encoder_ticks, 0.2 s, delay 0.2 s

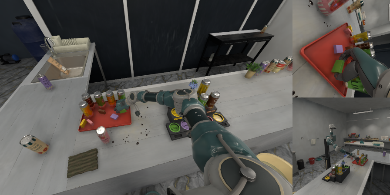R joints 63 33 -92 58 114 -27 -87, 673 -128 33, 42 -7 -91, 17 99 0, 47, tips 15 15 125, 23 77 126, 7 76 125, -10 40 66, -21 39 59. Torso joints 896. Base. Head -28 46. Camera 126 -42 718, 61 -32 -72, -47 -88 0
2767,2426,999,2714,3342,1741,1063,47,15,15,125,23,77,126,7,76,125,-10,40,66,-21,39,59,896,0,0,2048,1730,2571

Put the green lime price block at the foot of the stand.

2767,2426,999,2714,3342,1741,1063,31,16,30,122,23,70,124,7,72,123,-10,40,63,-20,39,56,896,0,0,2048,1728,2572
